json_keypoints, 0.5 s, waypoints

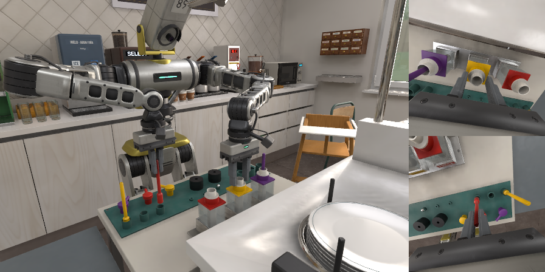R 326 -170 962, 0 0 -100, 2 -100 0, 9. L 492 12 935, 0 0 -100, 2 -100 0, 41. Base. Camera 977 -457 1279, -78 56 -30, 59 81 -2
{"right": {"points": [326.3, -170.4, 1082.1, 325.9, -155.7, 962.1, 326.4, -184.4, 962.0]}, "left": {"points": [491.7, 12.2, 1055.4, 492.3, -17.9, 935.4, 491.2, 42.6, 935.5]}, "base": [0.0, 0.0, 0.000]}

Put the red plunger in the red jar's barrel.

{"right": {"points": [392.0, -139.8, 1157.8, 391.3, -129.3, 1037.8, 391.7, -149.7, 1037.8]}, "left": {"points": [459.3, 12.1, 1069.2, 460.1, -18.2, 949.2, 459.0, 42.3, 949.2]}, "base": [-0.1, 0.0, 0.000]}
